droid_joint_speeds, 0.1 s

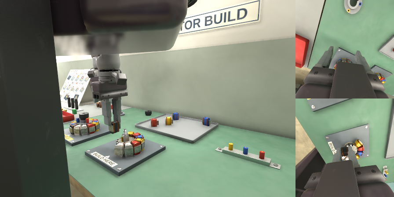R joints -39 36 44 108 4 -9 -14, 261 -33 103, 1 -1 -100, 75 -66 1, 23. L joints -10 66 22 51 0 41 -9, 562 106 110, -1 0 -100, -32 -95 0, 71. Torso joints 856. Base. Camera -258 -197 259, 98 10 -17, 9 -100 -2

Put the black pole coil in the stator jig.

[-0.20, 0.02, 0.18, 0.12, -0.02, -0.32, 0.07, 0.85, 0.01, 0.01, -0.01, -0.01, 0.00, 0.01, -0.01, 0.24, 0.000, 0.000, 0.000, 0.00]
